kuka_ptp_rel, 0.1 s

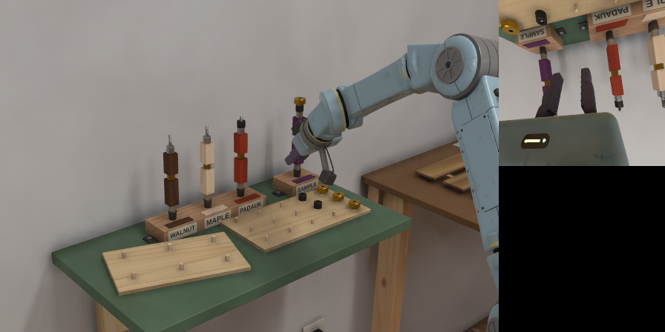R joints 33 39 24 88 -15 18 -14, 725 -167 1012, 67 0 -74, 0 100 -1, 30. Torso joints 493. Base. Camera -317 831 1598, 70 -60 -39, -64 -77 1

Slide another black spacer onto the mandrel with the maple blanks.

PTP_REL {A1 1.94, A2 1.02, A3 0.76, A4 1.16, A5 0.06, A6 -1.55, A7 -0.94}
